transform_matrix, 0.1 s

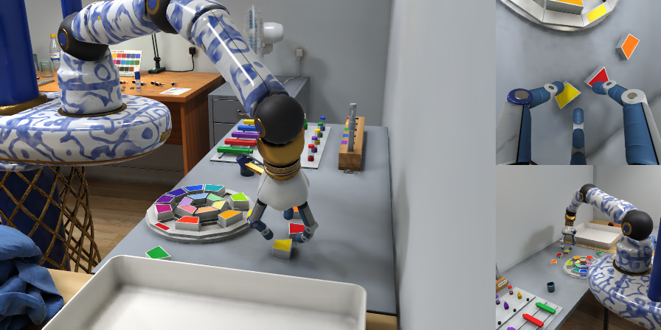R 575 -233 827, -2 39 -92, 85 50 19, 49, tips 0 -33 146, 28 16 146, -28 16 146. Base. Camera 716 -1038 1253, -24 91 -35, 97 25 -1
matrix: -0.530 0.848 -0.024 0.575 0.775 0.496 0.392 -0.233 0.344 0.189 -0.920 0.827; gripper: 0.049; thumb: 0.000 -0.033 0.146; index: 0.028 0.016 0.146; middle: -0.028 0.016 0.146
base: 0.000 0.000 0.000

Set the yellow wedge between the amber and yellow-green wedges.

matrix: -0.537 0.843 -0.028 0.573 0.770 0.503 0.392 -0.234 0.344 0.189 -0.920 0.823; thumb: 0.000 -0.033 0.147; middle: -0.028 0.016 0.147
